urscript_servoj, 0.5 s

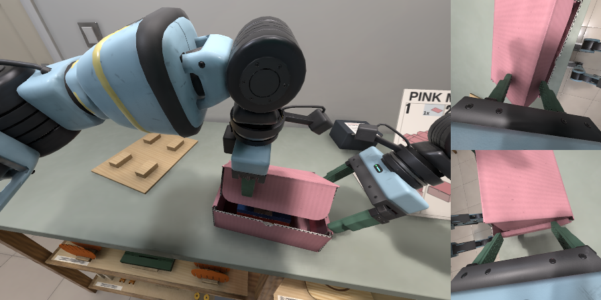R joints 131 62 -87 119 112 -68 -26, 460 -179 89, 7 53 -84, 99 -13 0, 100. L joints 139 13 -80 102 95 -98 -7, 461 -10 143, 22 -3 -98, -97 12 -22, 58. Torso joints 301. Base. Camera 230 11 376, 79 10 -60, 12 -99 0
servoj([2.2943, 1.0832, -1.5103, 2.0854, 1.9578, -1.1830, -0.4577]) # right
rq_move(24) # right
servoj([2.4289, 0.2267, -1.4046, 1.7844, 1.6556, -1.7080, -0.1217]) # left
rq_move(121) # left
set_torso([0.301])
set_base([0.000, 0.000, 0.0000])

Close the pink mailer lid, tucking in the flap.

servoj([2.2837, 1.0772, -1.5297, 2.0942, 1.9185, -1.1754, -0.4472]) # right
servoj([2.3759, 0.2319, -1.4287, 1.8186, 1.6408, -1.6890, -0.0989]) # left
rq_move(104) # left
set_base([0.000, 0.000, 0.0001])
